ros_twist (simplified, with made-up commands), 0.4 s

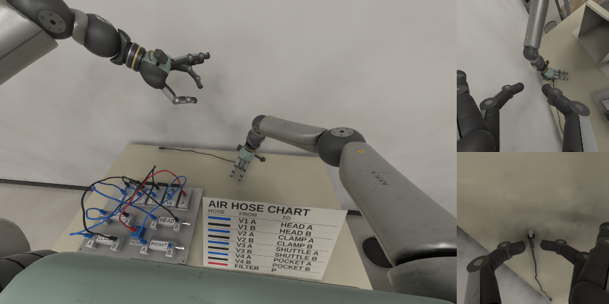R 643 -13 865, 5 22 -97, -96 27 1, 22, tips 0 -20 129, 23 103 129, 0 19 131, -23 101 131. L 564 155 1321, 21 -76 -62, -74 29 -61, 30, tips 0 25 145, 23 -103 129, 0 -23 146, -23 -103 129. Base. Head 6 49. Camera 134 8 1554, 65 7 -76, 10 -99 0

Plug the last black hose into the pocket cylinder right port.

right_twist: {linear: {x: -0.001, y: 0.002, z: -0.030}, angular: {x: 0.00, y: 0.00, z: 0.00}}
right_gripper: {position: 0.022}
right_thumb: {thumb_x: 0.000, thumb_y: 0.000, thumb_z: 0.000}
right_index: {index_x: 0.000, index_y: 0.000, index_z: 0.000}
right_middle: {middle_x: 0.000, middle_y: 0.000, middle_z: 0.000}
right_ring: {ring_x: 0.000, ring_y: 0.000, ring_z: 0.000}
left_twist: {linear: {x: 0.000, y: 0.001, z: 0.000}, angular: {x: 0.00, y: 0.00, z: 0.00}}
left_gripper: {position: 0.029}
left_thumb: {thumb_x: 0.000, thumb_y: 0.000, thumb_z: 0.000}
left_index: {index_x: 0.000, index_y: 0.000, index_z: 0.000}
left_middle: {middle_x: 0.000, middle_y: 0.000, middle_z: 0.000}
left_ring: {ring_x: 0.000, ring_y: 0.000, ring_z: 0.000}
cmd_vel: {linear: {x: 0.000, y: 0.000}, angular: {z: 0.000}}
head: {pan: 0.00, tilt: 0.00}
